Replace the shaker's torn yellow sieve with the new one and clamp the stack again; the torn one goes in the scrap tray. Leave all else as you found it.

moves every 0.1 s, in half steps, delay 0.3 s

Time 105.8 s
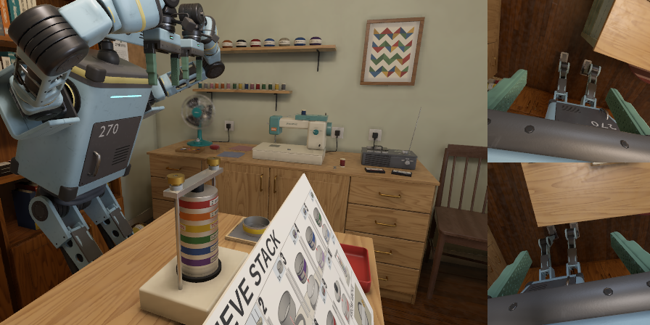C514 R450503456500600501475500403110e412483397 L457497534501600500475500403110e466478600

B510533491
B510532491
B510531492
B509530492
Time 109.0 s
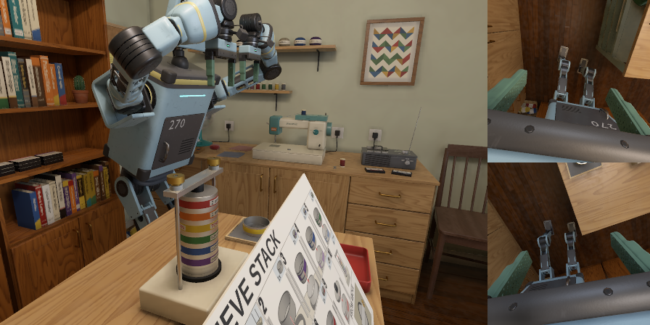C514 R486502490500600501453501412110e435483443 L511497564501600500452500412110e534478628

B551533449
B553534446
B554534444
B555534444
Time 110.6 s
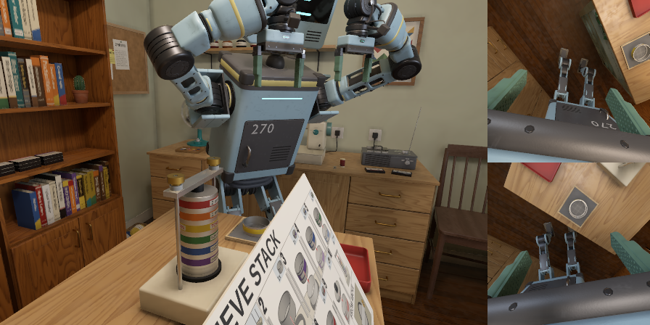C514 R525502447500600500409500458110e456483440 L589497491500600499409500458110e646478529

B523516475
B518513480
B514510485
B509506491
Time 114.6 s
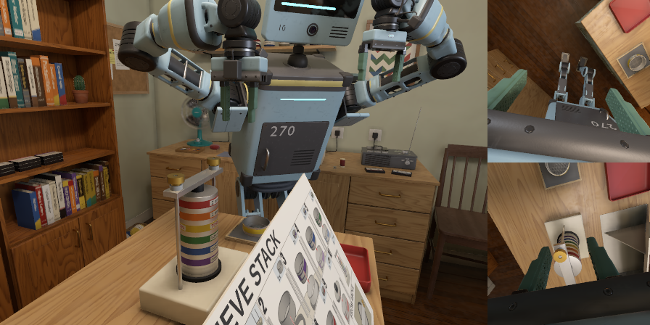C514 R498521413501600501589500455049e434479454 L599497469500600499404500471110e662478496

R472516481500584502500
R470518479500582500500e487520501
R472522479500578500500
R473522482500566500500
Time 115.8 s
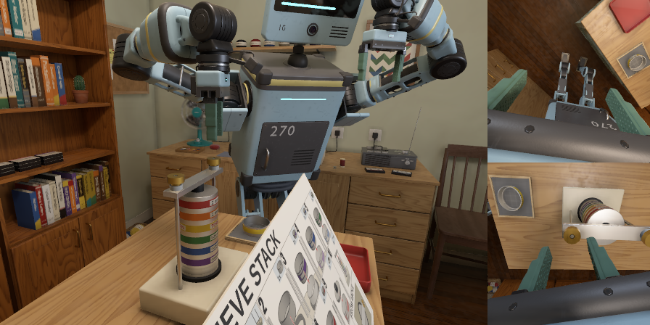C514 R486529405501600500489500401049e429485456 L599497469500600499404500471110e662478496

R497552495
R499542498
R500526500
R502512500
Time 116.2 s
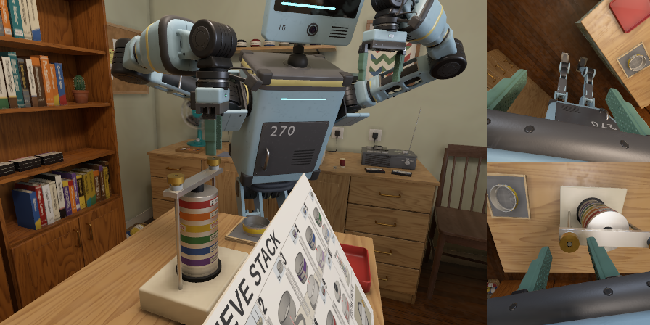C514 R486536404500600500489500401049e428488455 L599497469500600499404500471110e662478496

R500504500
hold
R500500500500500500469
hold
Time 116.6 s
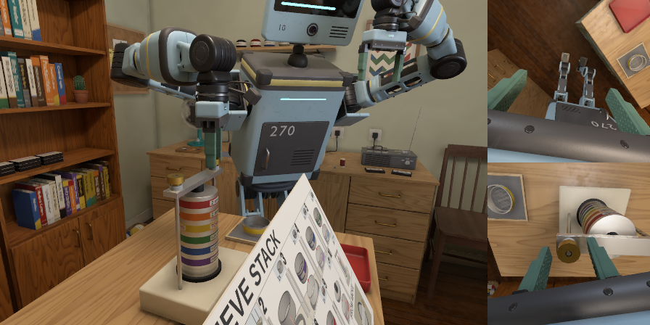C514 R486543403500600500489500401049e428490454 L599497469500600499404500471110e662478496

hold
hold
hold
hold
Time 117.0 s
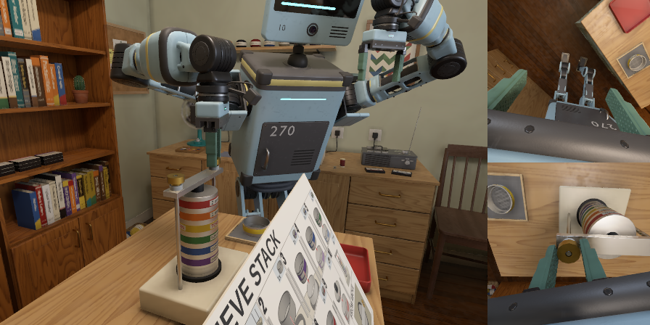C514 R486543403500600500489500401028e428490454 L599497469500600499404500471110e662478496

R500500500500480500490
R500500500500456500500
R500500500500428500500e500496502
R500500500500404500500
R500500500500394500500
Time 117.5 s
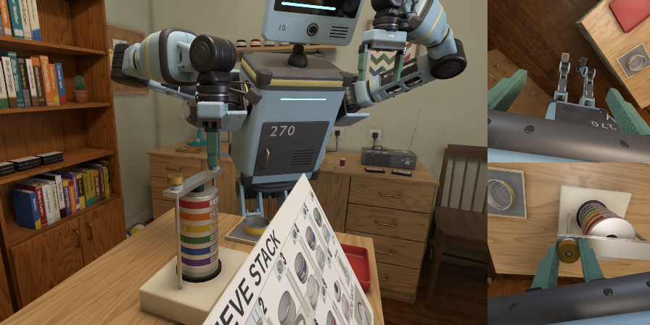C514 R486543403500600500500500400027e428491454 L599497469500600499404500471110e662478496

R500500498500392500500
R500500498500392500500
R500500498500392498500e500502500
R500500498500392498500
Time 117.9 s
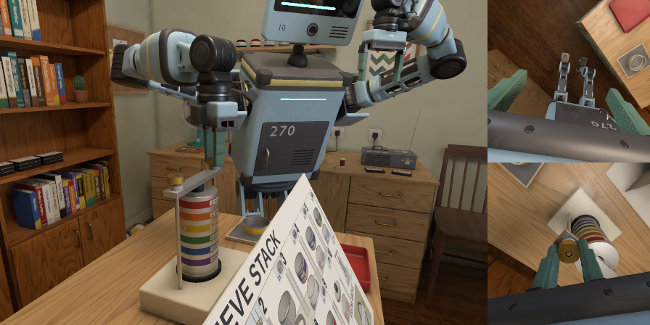C514 R486543404500600500564500423027e428491454 L599497469500600499404500471110e662478496

R500500498500392500500
R500500498500394500500
R500500498500394500500e500500500
R500500498500392500500
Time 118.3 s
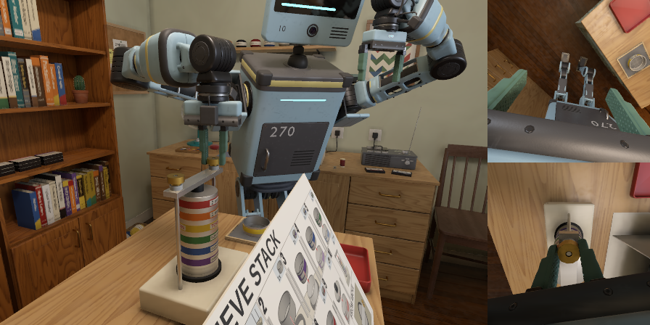C514 R486543404500600500600500495027e427492454 L599497470500600499404500471110e662478496

R500500498502392500500
R500500498502394500500
R502498499500392498500e500504498
R502498499500392498500
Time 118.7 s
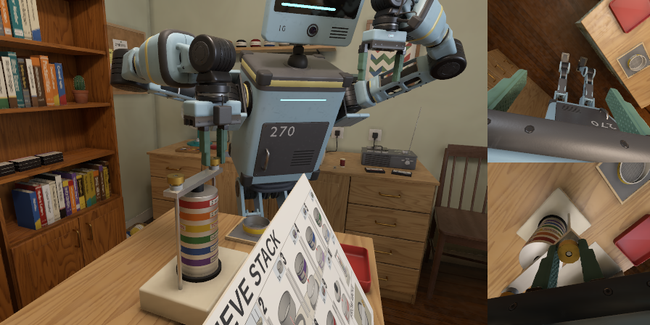C514 R486543404500600500572500569027e427494454 L599497470500600499404500471110e662478496

R502498499500392498500e502498499
R502498499500394498500
R502498500502394499500
R502498500502392499500
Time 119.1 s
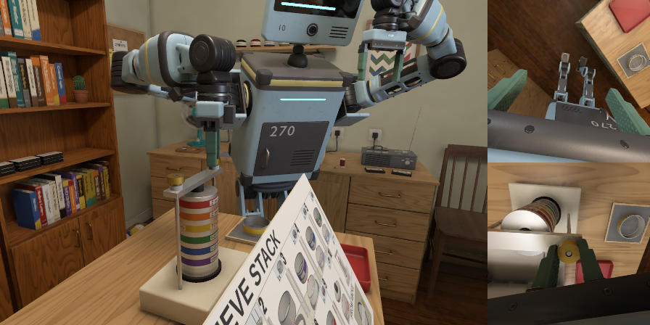C514 R486543403500600500499500600027e427495453 L599497469500600499404500471110e662478496

R502498500502392500500e500500500
R502498500502392500500
R502498500502394500500
R502498500502394500500
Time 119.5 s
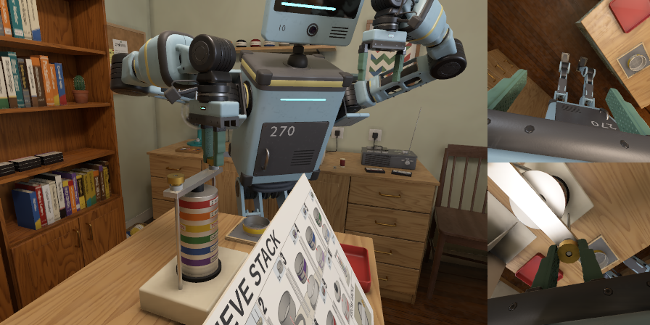C514 R486543403500600500426500568027e427496453 L599497469500600499404500471110e662478496

R500498500502392500500e502500499
R500498500502392500500
R500498500502400500500
R500498500502438500500
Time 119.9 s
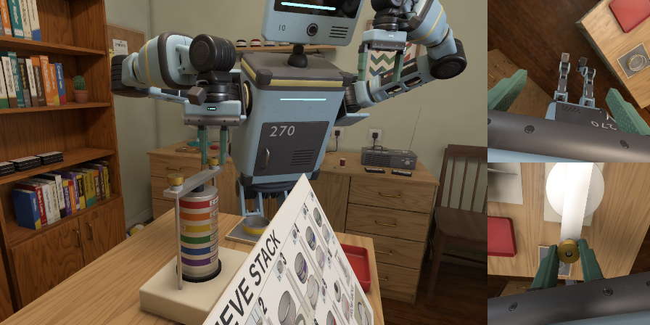C514 R486543403500600500400500493027e427497453 L599497469500600499404500471110e662478496

hold
hold
R500498500500500500500
hold
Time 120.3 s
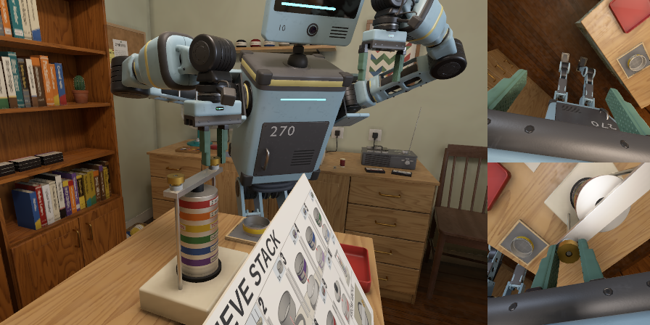C514 R486543403500600500421500439027e427498453 L599497469500600499404500471110e662478496

R500498500500502500514
R500498500500508500510
R500500502502520500500
R500502500502556500500e501492502
R500502500500590500500
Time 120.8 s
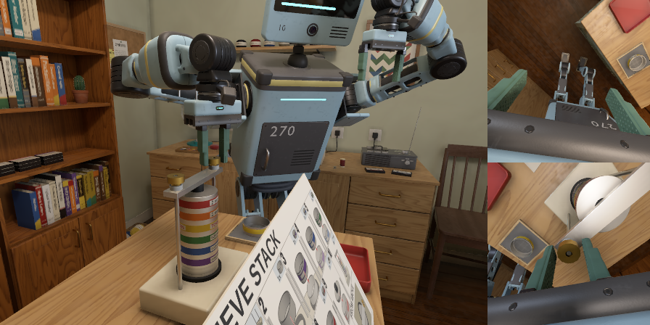C514 R486542403500600500420500440039e427498453 L599497469500600499404500471110e662478496

R500500500500606502500
R500500500500610500500
R500500500500608500500e499492504
R500500500500610500500
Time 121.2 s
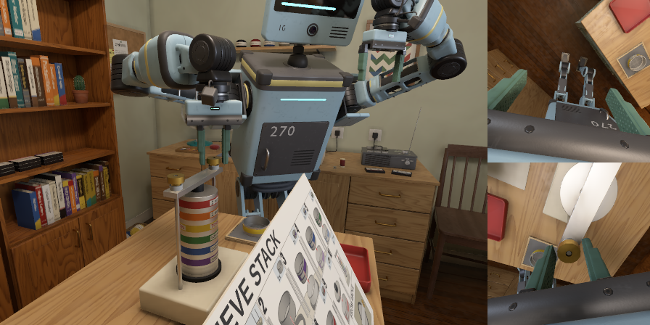C514 R486543403500600500401500486037e427497453 L599497469500600499404500471110e662478496

R500498500500610500500
R500500500500608500500
R500500500500608502500e499492504
R500502500500608502500
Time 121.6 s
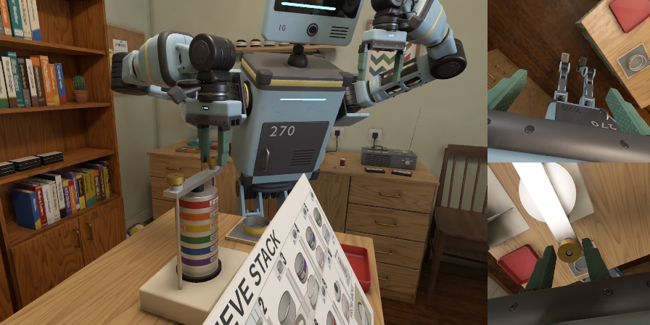C514 R486543403500600501423500564037e427496453 L599497469500600499404500471110e662478496

R500500500500610500500
R500498500500610500500e500494502
R500500500500610500500
R500500500500608502500
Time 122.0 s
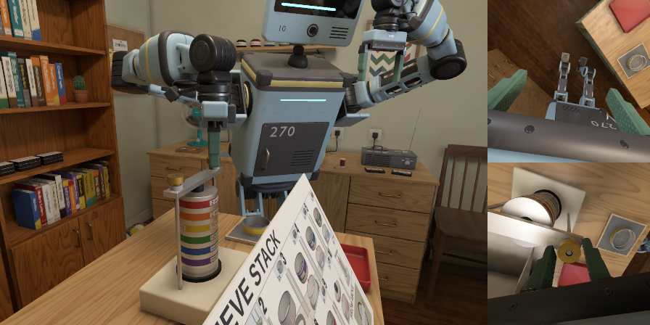C514 R486543403500600501495499600037e427495453 L599497469500600499404500471110e662478496

R500502500500608502500e502494500
R500500500498608500500
R500500500500608500500
R500500500500610500500e501490502
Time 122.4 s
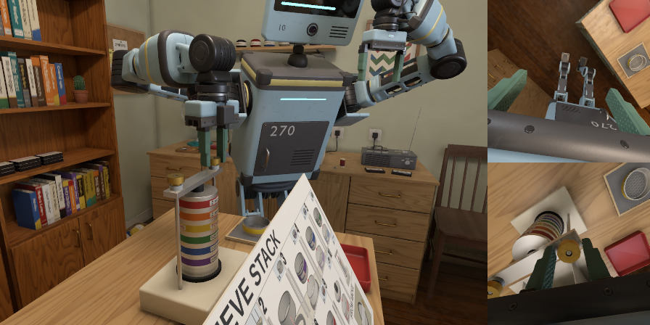C514 R486543403500600501571500571037e427494453 L599497469500600499404500471110e662478496

R500500500500610502500
R500498500500608502500
R500498500500608500500
R500500500500610500500e502492500
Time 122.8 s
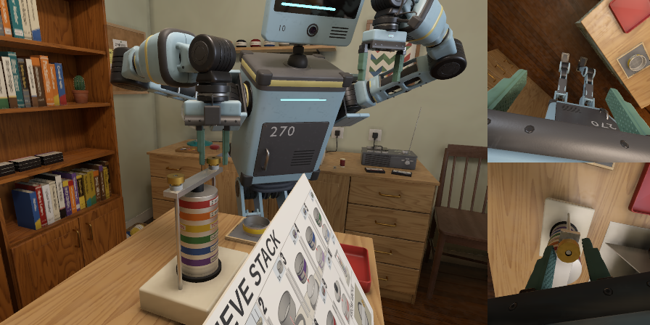C514 R486543403500600500600500495037e427493454 L599497469500600499404500471110e662478496

R500502500500610500500
R502500500500608500500
R500502500500608500500e501492502
R500498500500600502478
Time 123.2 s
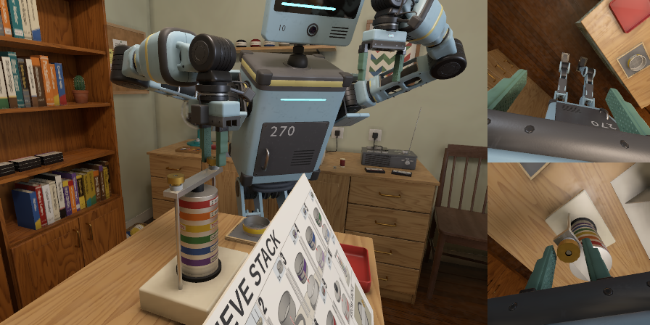C514 R486542403500600500563500423037e428492454 L599497469500600499404500471110e662478496

R500498500500556500500
R500498500500500500500
R500498500500446500500
R500498500500408500500
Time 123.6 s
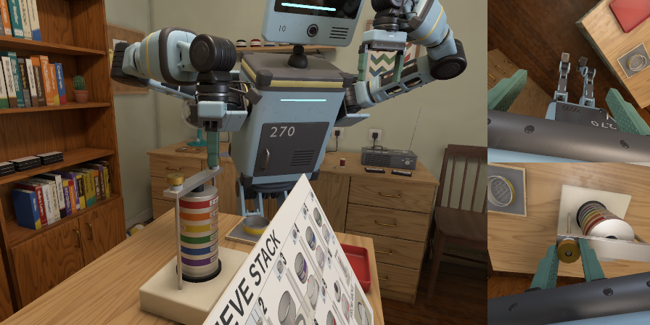C514 R486543403500600500499500400029e428490455 L599497469500600499404500471110e662478496

R500498500500394500500e500504498
R500498500500392498500
R500498498500392500500e500504498
R500498498500390500500
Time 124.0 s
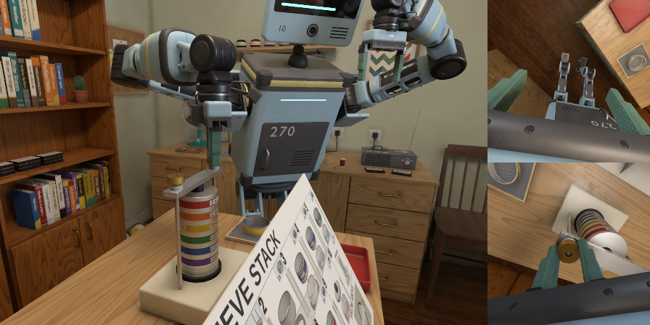C514 R486543404500600500539500408027e428491454 L599497469500600499404500471110e662478496

R500498498500390498500e500504498
R500498498502392500500
R500498498502392500500
R500498498500390498500e500500500
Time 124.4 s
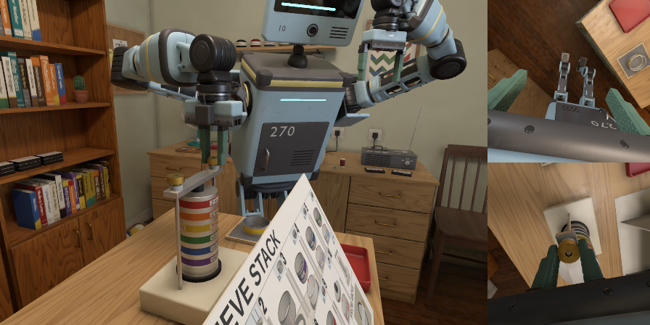C514 R486543404500600500595500467027e427492454 L599497470500600499404500471110e662478496

R500498498500390498500
R500498498500390498500
R500498498500392498500
R500498498500392498500e500502500
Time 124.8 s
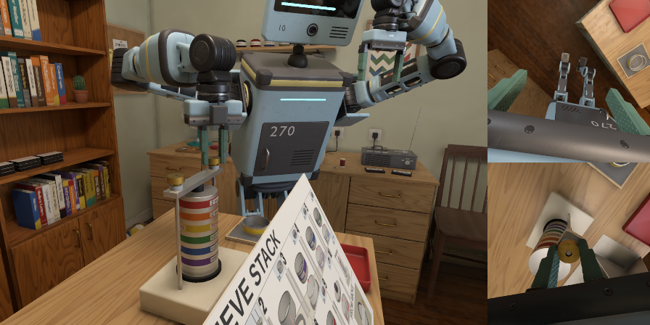C514 R486543404500600500592500538027e427493454 L599497470500600499404500471110e662478496

R502498499502390499500
R502498499502390500500
R502498499502392499500
R500498500502392499500e500500500
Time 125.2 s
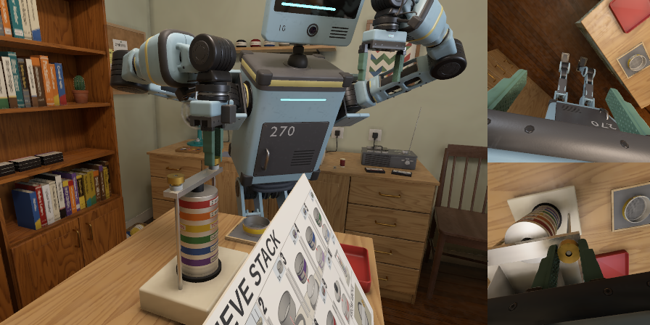C514 R486543403500600500524500597027e427494454 L599497469500600499404500471110e662478496

R500498500502390500500
R502498500502390500500
R502498500502390500500
R500498500502390500500e502500499
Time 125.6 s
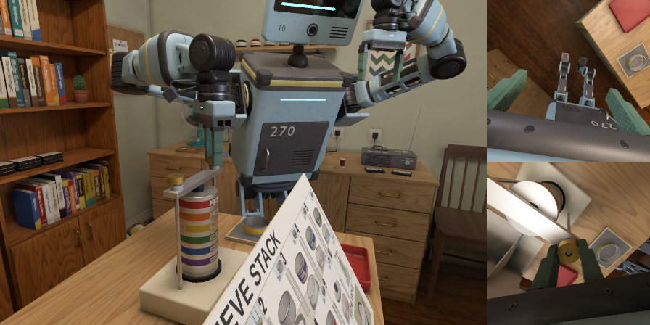C514 R486543403500600500444500583027e427496453 L599497470500600499404500471110e662478496

R500498500502392500500
R500498500502392500500
R500498500502390500500e502500499
R500498500500398500500
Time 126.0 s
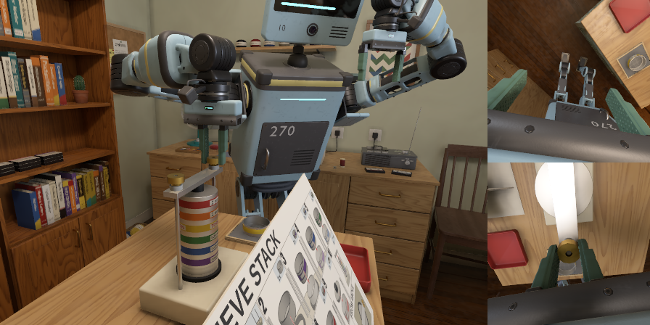C514 R486543403500600500401500515027e427496453 L599497469500600499404500471110e662478496

R500498500500438500500
R500498500502478500500
hold
hold
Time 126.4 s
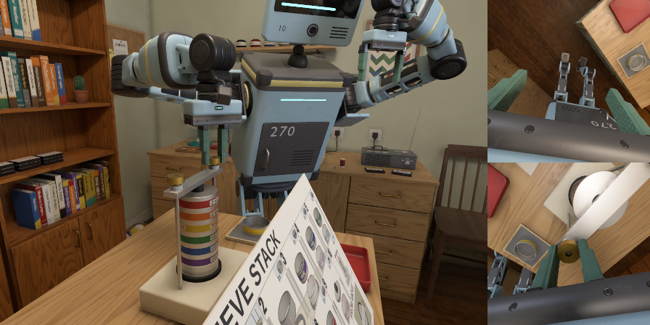C514 R486542403500600500418500442027e427497453 L599497469500600499404500471110e662478496

R500498500500508500514
R500498500500522500510
R500500500502558500500
R500502500502592500500e502494500
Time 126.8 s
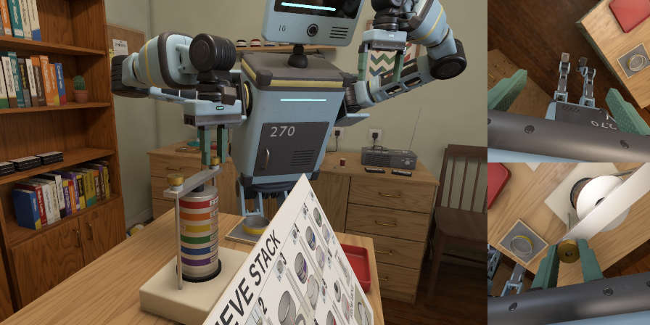C514 R486542403500600500420500439027e427497453 L599497469500600499404500471110e662478496

R500500500500606500500
R500498500500608500500
R500500502500608500500e500496502
R500502500500610500500
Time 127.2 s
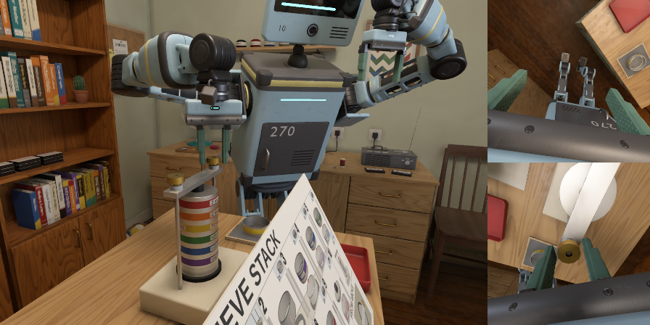C514 R486542403500600500401500487037e427497453 L599497469500600499404500471110e662478496

R500500500500610500500
R500500500500608500500e502494500
R500500500500608500500
R502500500500608500500e499490504
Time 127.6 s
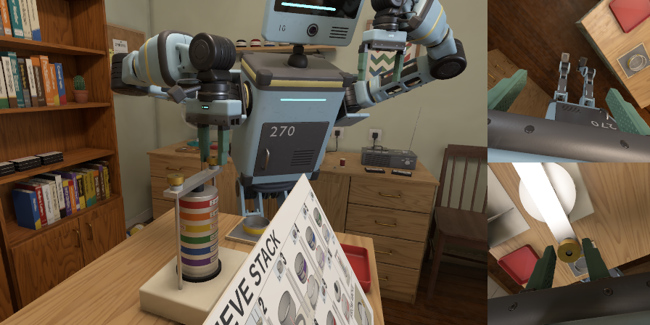C514 R486542403500600500423500564037e427496453 L599497469500600499404500471110e662478496

R500500500500610502500
R500498500500610502500
R500502500500610500500
R500500500500608500500e500496502
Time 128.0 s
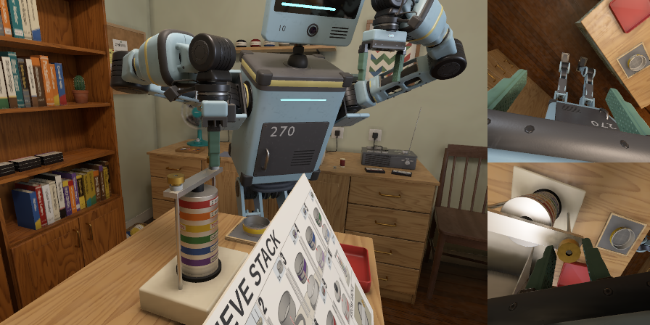C514 R486542403500600500495500600037e427495453 L599497469500600499404500471110e662478496

R500500500500608500500
R500500500500610500500e501488502
R500500500500610502500
R500498500500608502500
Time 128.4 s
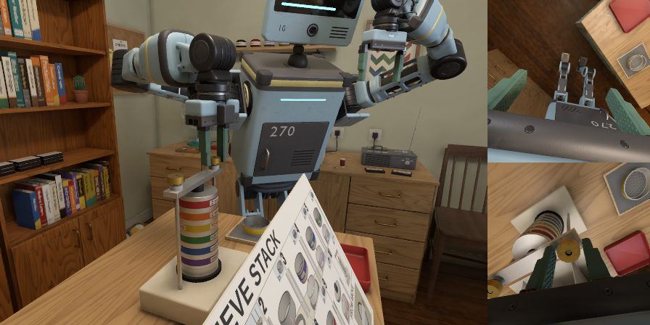C514 R486542403500600501571500571037e428494453 L599497469500600499404500471110e662478496

R500502500500608500500
R500500500500610500500
R500500502500610500500e501490502
R500500500500608502500
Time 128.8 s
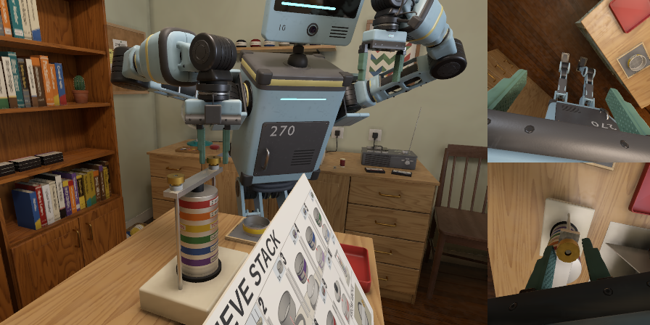C514 R486542403500600501600500495037e428492454 L599497469500600499404500471110e662478496

R500498500500608502500
R500500500500608500500
R500500500500608500500e501490502
R500500500500600500478
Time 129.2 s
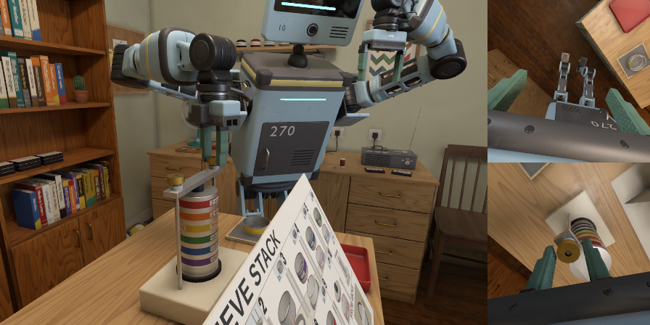C514 R486542403500600500564500423037e428491454 L599497470500600499404500471110e662478496

R500498500500556500500
R500500500500502500500
R500500500500446500500
R500500500500408500500
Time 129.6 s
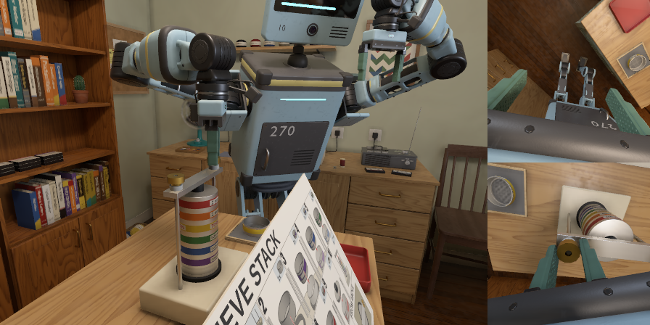C514 R486542403500600500494500400028e428490455 L599497469500600499404500471110e662478496

R500500500500394500500e500504498
R500500500500392500500
R500500498500390500500
R500500498500390500500e500500500
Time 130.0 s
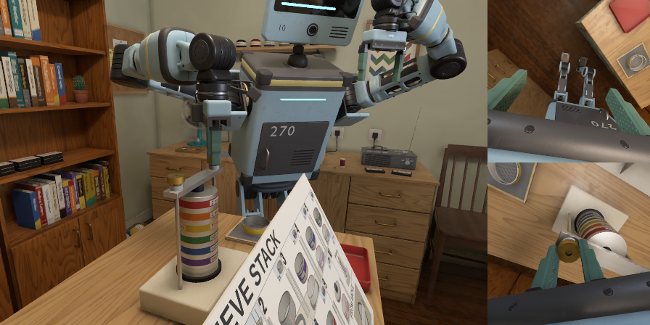C514 R486542404500600500539500408028e428491454 L599497469500600499404500471110e662478496

R500500498500392500500
R500500498500392498500
R500500498500390498500
R500500498500390500500e500506498
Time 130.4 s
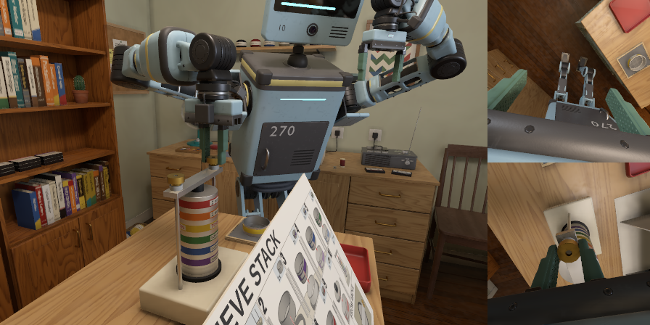C514 R486542404500600500594500467028e428492454 L599497470500600499404500471110e662478496

R500500500500392500500
R500500500500390498500e500500500
R500500500500390498500
R500500500500392500500
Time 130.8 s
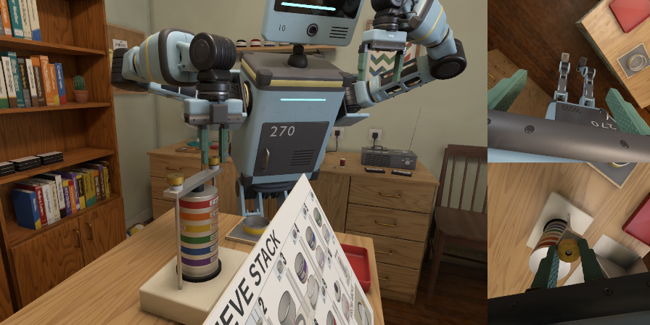C514 R486542403500600500588500548028e428493454 L599497470500600499404500471110e662478496

R500500500500390500500
R500500500500390498500e500502500
R500500500500392498500
R500500500500392500500
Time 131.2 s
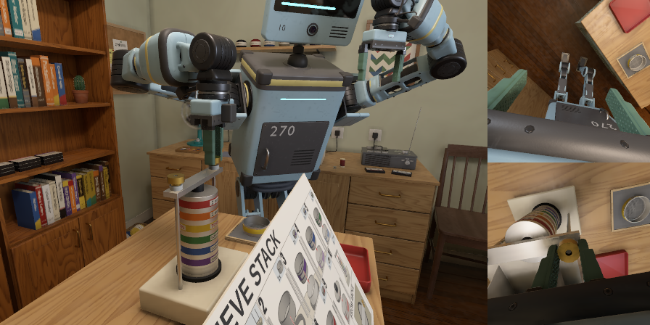C514 R486542403500600500524500597027e427494453 L599497469500600499404500471110e662478496

R500500500502390500500
R500500500502390499500e500504498
R500500500502392500500
R500500500502392500500
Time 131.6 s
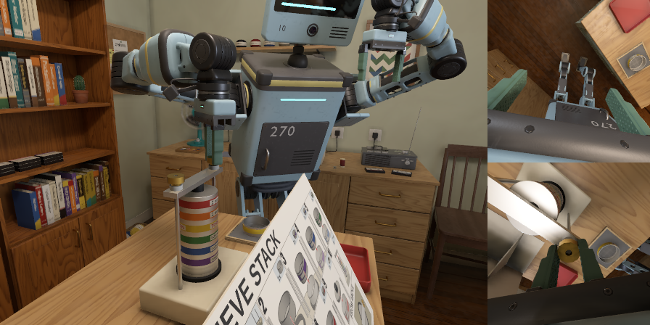C514 R486542403500600500444500583027e427495453 L599497469500600499404500471110e662478496

R500500500502390500500e502500499
R500500500502390500500
R500500500502392500500
R500500500502398500500
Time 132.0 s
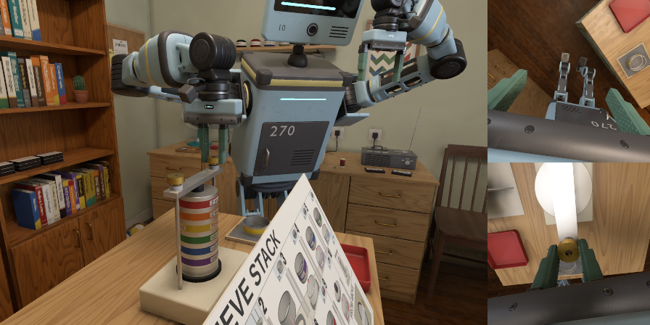C514 R486542404500600500401500515027e427497453 L599497469500600499404500471110e662478496

R500500500502436500500e502498500
R500500500502478500500
hold
hold
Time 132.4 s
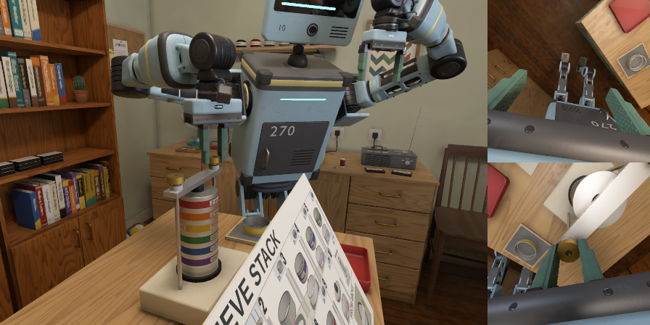C514 R486542404500600500418500442027e427498453 L599497469500600499404500471110e662478496

R500500500500508500514
R500500500500522500510
R500500500502556500500
R500500500502590500500
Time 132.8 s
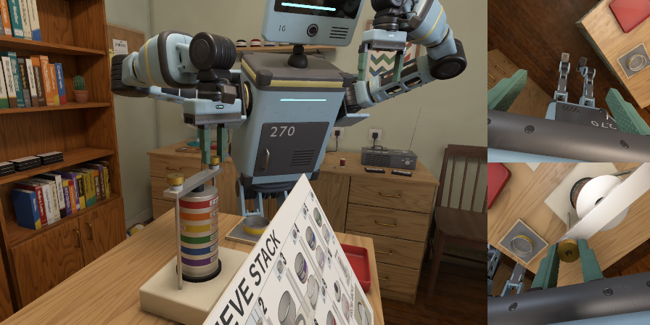C514 R486542404500600500420500440027e427497453 L599497469500600499404500471110e662478496

R500500498500606500500e502492500
R500500500500610500500
R500500500500610500500
R500502500500608500500
